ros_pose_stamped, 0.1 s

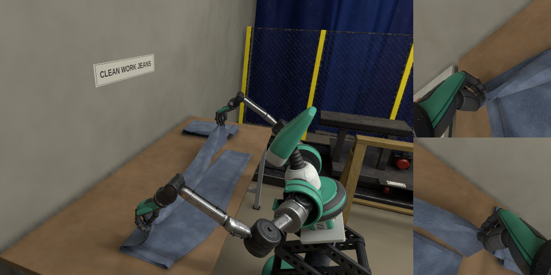R 648 -411 998, 1 0 -100, 100 -10 1, 0, tips 17 45 121, 16 61 125, 5 58 125, -13 54 122, -27 56 110. L 625 521 919, 1 0 -100, -99 -10 0, 0, tips 14 -52 119, 24 -57 125, 4 -58 125, -13 -51 121, -27 -54 109. Base. Camera 167 1230 1620, 31 -87 -39, -94 -35 4
right_pose: {position: {x: 0.6482, y: -0.4109, z: 0.9984}, orientation: {x: 0.740, y: 0.672, z: 0.004, w: 0.001}}
right_gripper: {position: 0.0000}
right_thumb: {thumb_x: 0.0174, thumb_y: 0.0450, thumb_z: 0.1212}
right_index: {index_x: 0.0161, index_y: 0.0608, index_z: 0.1251}
right_middle: {middle_x: 0.0045, middle_y: 0.0580, middle_z: 0.1252}
right_ring: {ring_x: -0.0128, ring_y: 0.0539, ring_z: 0.1221}
right_little: {little_x: -0.0274, little_y: 0.0559, little_z: 0.1096}
left_pose: {position: {x: 0.6247, y: 0.5215, z: 0.9193}, orientation: {x: -0.743, y: 0.669, z: -0.003, w: 0.000}}
left_gripper: {position: 0.0000}
left_thumb: {thumb_x: 0.0144, thumb_y: -0.0519, thumb_z: 0.1194}
left_index: {index_x: 0.0241, index_y: -0.0568, index_z: 0.1255}
left_middle: {middle_x: 0.0044, middle_y: -0.0585, middle_z: 0.1254}
left_ring: {ring_x: -0.0129, ring_y: -0.0514, ring_z: 0.1214}
left_little: {little_x: -0.0273, little_y: -0.0538, little_z: 0.1094}
base: {forward: 0.0000, left: 0.0000, turn_left: 0.000}

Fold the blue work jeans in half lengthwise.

right_pose: {position: {x: 0.6524, y: -0.4113, z: 0.9958}, orientation: {x: 0.741, y: 0.672, z: 0.001, w: -0.001}}
right_thumb: {thumb_x: 0.0210, thumb_y: 0.0756, thumb_z: 0.1021}
right_index: {index_x: 0.0200, index_y: 0.0370, index_z: 0.1152}
right_middle: {middle_x: 0.0050, middle_y: 0.0472, middle_z: 0.1201}
right_ring: {ring_x: -0.0128, ring_y: 0.0538, ring_z: 0.1221}
right_little: {little_x: -0.0273, little_y: 0.0559, little_z: 0.1096}
left_pose: {position: {x: 0.6285, y: 0.5218, z: 0.9166}, orientation: {x: -0.743, y: 0.669, z: -0.001, w: -0.001}}
left_thumb: {thumb_x: 0.0204, thumb_y: -0.0778, thumb_z: 0.1023}
left_index: {index_x: 0.0198, index_y: -0.0351, index_z: 0.1146}
left_middle: {middle_x: 0.0048, middle_y: -0.0462, middle_z: 0.1193}
left_ring: {ring_x: -0.0129, ring_y: -0.0513, ring_z: 0.1214}
left_little: {little_x: -0.0273, little_y: -0.0537, little_z: 0.1094}
base: {forward: 0.0004, left: 0.0000, turn_left: 0.000}
